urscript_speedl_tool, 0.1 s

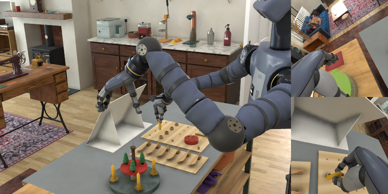R 53 789 1767, 1 100 -1, -47 2 88, 2, tips 15 33 124, 17 56 126, 6 45 63, -10 42 56, -22 41 51. L -89 409 1012, 0 100 0, 94 0 -35, 96, tips 15 12 123, 21 -106 124, 4 -106 125, -13 -107 122, -28 -104 102. Base. Camera 930, -1 35 94, 100 3 0

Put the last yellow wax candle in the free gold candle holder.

speedl(in_tool([0.243, -0.143, -0.020, 0.03, -0.02, -0.59]), a=5) # right
rq_move(254) # right
set_thumb([0.000, 0.000, 0.000]) # right
set_index([0.000, 0.000, 0.000]) # right
set_middle([0.000, 0.000, 0.000]) # right
set_ring([0.000, 0.000, 0.000]) # right
set_little([0.000, 0.000, 0.000]) # right
speedl(in_tool([0.000, 0.000, 0.000, 0.00, 0.00, 0.00]), a=5) # left
rq_move(0) # left
set_thumb([0.000, 0.000, 0.000]) # left
set_index([0.000, 0.000, 0.000]) # left
set_middle([0.000, 0.000, 0.000]) # left
set_ring([0.000, 0.000, 0.000]) # left
set_little([0.000, 0.000, 0.000]) # left
set_base([0.000, 0.000, 0.00])
